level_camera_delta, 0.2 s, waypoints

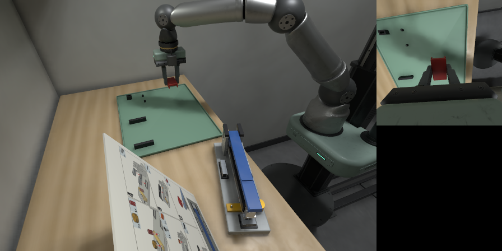R -75 358 737, 0 100 0, 96 0 29, 35. Camera 469, -2 62 78, 100 2 0

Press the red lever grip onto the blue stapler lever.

R518479454500504500492
